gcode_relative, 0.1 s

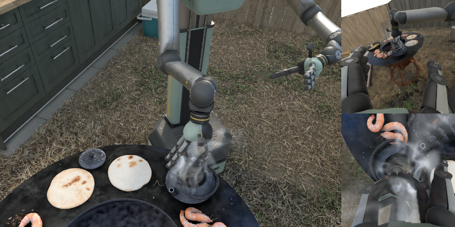R 641 -395 130, 29 -18 -94, -38 -92 6, 0, tips 0 -11 145, 23 86 142, 0 6 146, -23 86 142. L 535 59 274, 13 -98 -13, -92 -7 -39, 126, tips 0 76 145, 23 -74 147, 0 -74 147, -23 -74 147. Camera 1124 -741 850, -67 35 -66, 43 90 4

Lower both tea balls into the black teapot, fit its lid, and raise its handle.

T1 G91 G1 X0.1 Y-0.2 Z-9.3 A0.0 B0.0 C0.3 S0.0
